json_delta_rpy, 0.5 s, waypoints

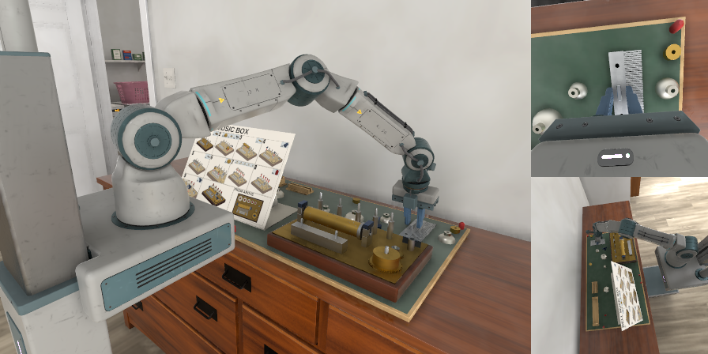R 677 -348 39, 28 0 -96, -3 -100 -1, 23. Base. Camera -273 -589 462, 72 62 -31, 65 -76 0

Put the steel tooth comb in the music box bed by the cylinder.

{"arm": {"position": {"x": 0.1, "y": 0.9, "z": 12.8}, "rotation": {"roll": 0.0, "pitch": 0.0, "yaw": 0.5}, "grip": 0.01}}
